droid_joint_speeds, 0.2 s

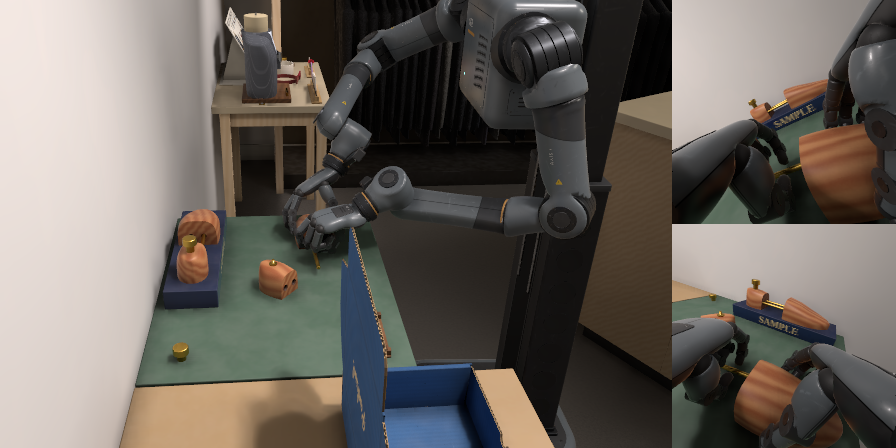R joints 49 45 -76 104 -155 43 -90, 464 43 28, -6 42 -91, 99 14 -1, 78, tips 17 -1 124, 28 94 125, 6 95 125, -17 93 121. L joints -20 12 -35 106 -53 -50 79, 467 139 17, 37 -1 -93, -86 -37 -34, 6, tips 17 -30 107, 25 -60 109, 6 -44 67, -13 -41 60. Torso joints 713. Base. Camera 474 1337 703, -4 -89 -46, -100 4 2

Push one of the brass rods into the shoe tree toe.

[0.00, 0.00, 0.00, 0.00, 0.00, 0.00, 0.00, 0.34, 0.000, 0.000, 0.000, 0.000, 0.000, 0.000, 0.000, 0.000, 0.000, 0.000, 0.000, 0.000, 0.00, 0.00, 0.00, 0.00, 0.00, 0.00, 0.00, 0.92, 0.000, -0.005, 0.000, 0.000, 0.000, 0.000, 0.000, 0.003, 0.018, 0.000, 0.003, 0.015, 0.000, 0.000, 0.000, 0.00]
